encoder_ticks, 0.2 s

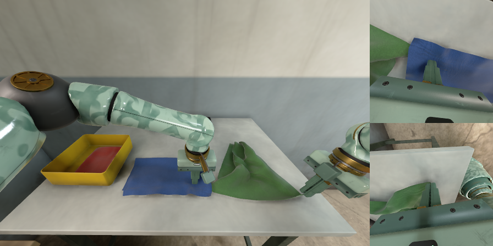R joints 93 85 -74 117 134 -103 -36, 433 -369 873, 0 25 -97, -98 -17 -5, 2. L joints 127 2 -115 92 135 -79 103, 485 -34 854, 0 0 -100, 0 100 0, 0. Torso joints 188. Base. Head 0 32. Camera 225 0 1243, 85 0 -52, 0 -100 0
3101,3012,1203,3378,3578,881,1635,2,3493,2069,735,3091,3580,1153,3218,0,188,0,0,2048,2048,2407

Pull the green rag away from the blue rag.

3098,3017,1204,3369,3581,879,1622,4,3483,2065,729,3088,3569,1160,3217,0,187,0,0,2048,2046,2407
